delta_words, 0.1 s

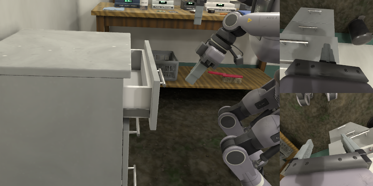R 255 160 1087, 0 100 0, -22 0 -98, 94. L 178 294 733, -51 86 1, -8 -3 -100, 0. Camera 407, 2 43 90, 100 -5 0

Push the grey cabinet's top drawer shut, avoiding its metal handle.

R right 0 L left 24 down 20 away 14 tipaway 1 ccw 2 tipleft 10
